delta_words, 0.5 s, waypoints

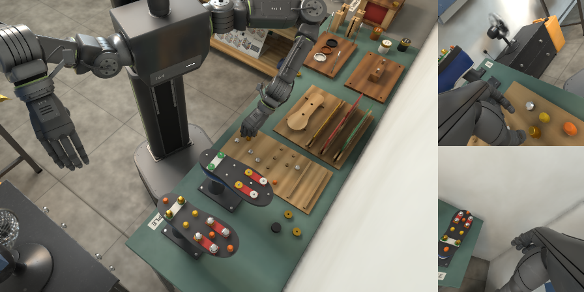R -284 538 362, 0 100 0, 52 0 -85, 81, tips 13 -10 103, 18 89 104, 3 90 105, -11 90 102, -24 88 86. L 126 950 695, 0 100 0, 79 0 61, 18, tips 13 -18 105, 13 -60 106, 5 -37 62, -8 -34 56, -18 -33 50. Base. Camera 1015, 1 83 55, 100 -2 0

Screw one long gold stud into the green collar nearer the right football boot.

R right 0 tipaway 0 L right 3 down 1 away 4 cw 28t500500500i500500500m500500499r500501499l500500500 B500500500
